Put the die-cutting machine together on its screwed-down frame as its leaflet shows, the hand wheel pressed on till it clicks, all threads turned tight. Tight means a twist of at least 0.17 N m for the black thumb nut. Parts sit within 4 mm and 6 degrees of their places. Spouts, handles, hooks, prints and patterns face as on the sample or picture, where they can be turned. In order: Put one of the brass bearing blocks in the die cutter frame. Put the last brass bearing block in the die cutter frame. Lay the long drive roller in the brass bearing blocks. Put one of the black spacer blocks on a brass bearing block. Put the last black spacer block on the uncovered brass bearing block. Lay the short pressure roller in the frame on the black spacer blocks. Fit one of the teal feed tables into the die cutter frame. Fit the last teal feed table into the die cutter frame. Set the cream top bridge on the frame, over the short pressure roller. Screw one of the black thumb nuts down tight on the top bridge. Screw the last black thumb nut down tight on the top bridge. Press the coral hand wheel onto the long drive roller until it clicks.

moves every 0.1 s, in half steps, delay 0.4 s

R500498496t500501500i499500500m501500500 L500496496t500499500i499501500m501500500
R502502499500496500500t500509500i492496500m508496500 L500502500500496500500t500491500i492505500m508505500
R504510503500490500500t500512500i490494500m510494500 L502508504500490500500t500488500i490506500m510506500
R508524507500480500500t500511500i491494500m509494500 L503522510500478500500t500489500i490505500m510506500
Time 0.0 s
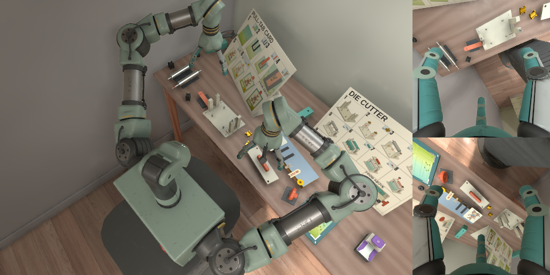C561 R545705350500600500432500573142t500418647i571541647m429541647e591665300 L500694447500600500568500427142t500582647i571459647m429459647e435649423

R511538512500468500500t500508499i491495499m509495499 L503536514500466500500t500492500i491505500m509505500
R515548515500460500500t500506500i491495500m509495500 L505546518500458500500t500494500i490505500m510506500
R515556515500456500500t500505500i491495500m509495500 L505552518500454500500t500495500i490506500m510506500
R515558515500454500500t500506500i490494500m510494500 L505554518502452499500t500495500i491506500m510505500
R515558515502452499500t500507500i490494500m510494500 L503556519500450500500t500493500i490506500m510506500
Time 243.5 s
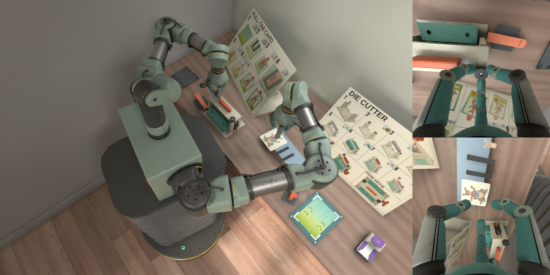C561 R572735390500600499401500485044t500470646i526515647m474515647e578681320 L508745449500600500405500532023t500520646i517491647m483490647e452690490

L499502499503642500500
L499502499503648500500
L500502497501650501500e503472500
L500502497501650501500
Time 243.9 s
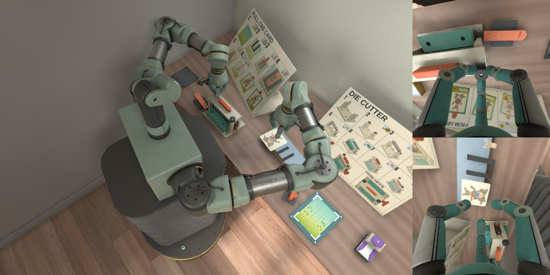C561 R572735390500600499401500485044t500470646i526515647m474515647e578681320 L508746449501600500424501565020t500518645i516492645m483491645e451689490

L500502497500650500500
L500502497500648500500
L500502497500648500500
L500502497501648501500
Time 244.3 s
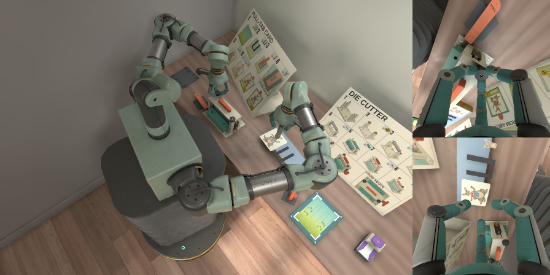C561 R572735390500600499401500485044t500470646i526515647m474515647e578681320 L508746449501600500487500599020t500518645i515492645m483491645e451686490

L499502496501650501500i486507493m517505493e509476497
L499504493503652500500i489512493m519499492
L499502493503652500500
L499502496503652500500
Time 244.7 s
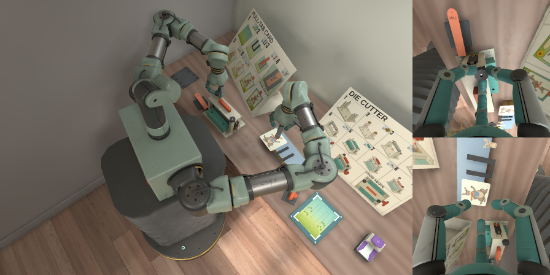C561 R572735390500600499401500485044t500470646i526515647m474515647e578681320 L508746449501600500564500577021t500518645i514490645m482495645e451682490

L497502497500650500500i485507493m515506493
L497502497500650500500e503478497
L497502497500648500500i483506492
L497502497500650500500
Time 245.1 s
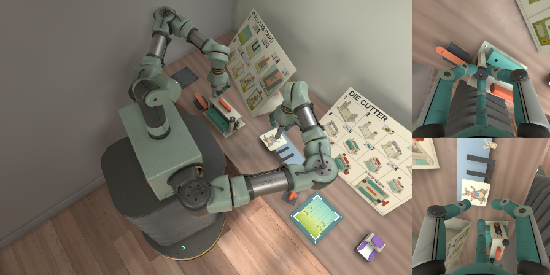C561 R573735390500600499401500485044t500470646i526515647m474515647e578681320 L509746449500600500600500503021t500518645i517493645m485491645e452678490

L497502497501650501500
L497502497501650501500
L497502497501648501500
L497502497500648500500e506478494
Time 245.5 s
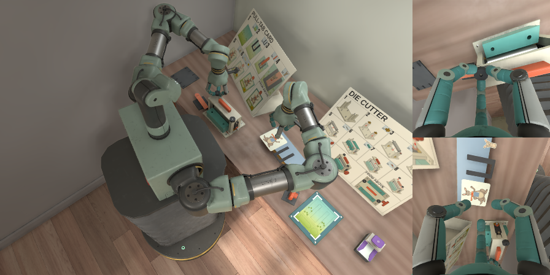C561 R572735390500600499401500485044t500470646i526515647m474515647e578681320 L509746449501600500569500428021t500518645i517492645m484491645e452675489

L499502499500648500500
L499502499500650500500
L499502499501650501500
L499502499501650501500
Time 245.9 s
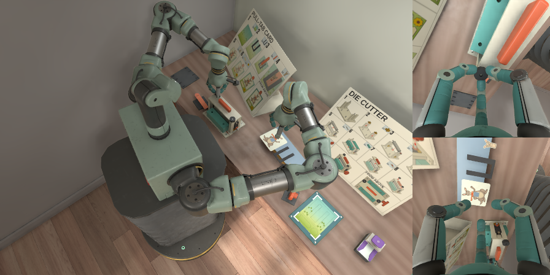C561 R572735390500600499401500485044t500470646i526515647m474515647e578681320 L509746449501600500482501402021t500518645i516492645m484491645e453671488

L499502499501640501500
L499502499500602500500
L499502499500558500500
hold
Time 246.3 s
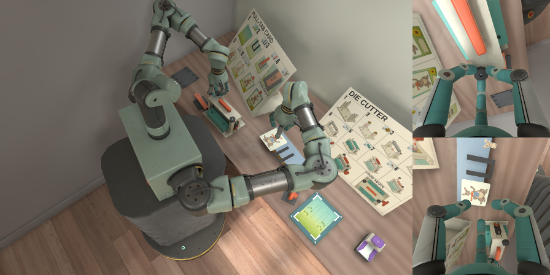C561 R572735390500600499401500485044t500470646i526515647m474515647e578681320 L509746449501600500421501439021t500518645i516492645m484491645e453668488

hold
hold
hold
Lt500495498i492504497m508503497
